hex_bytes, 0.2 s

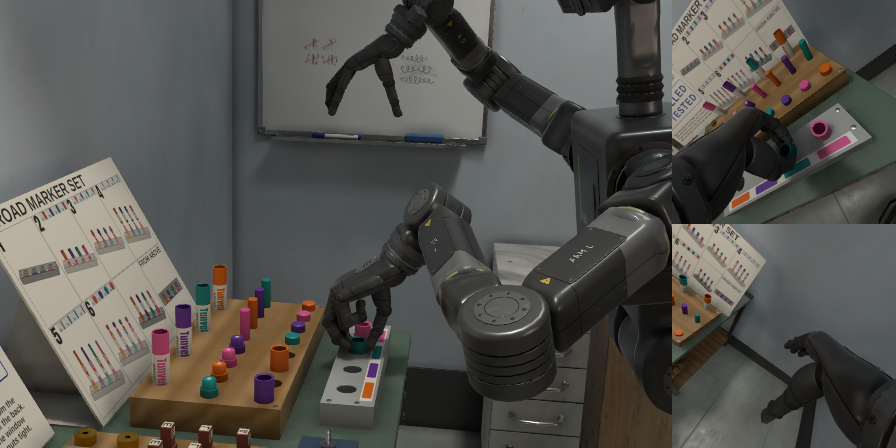R 57 188 1593, 0 100 0, -100 0 8, 96, tips 15 -12 123, 21 106 124, 4 106 125, -13 107 122, -28 104 102. L 44 474 1195, 0 100 0, 99 0 -14, 17, tips 14 -30 124, 24 -61 125, 6 -62 125, -10 -43 56, -22 -42 51. Base. Camera 481, 1 24 97, 100 -3 0

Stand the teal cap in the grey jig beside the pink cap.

8008008008008008000008008008008008008008008008008008008008008008008008008007FF8007E4D0D7F387381A8027CB80D8007BE80E800800800800800800800800800
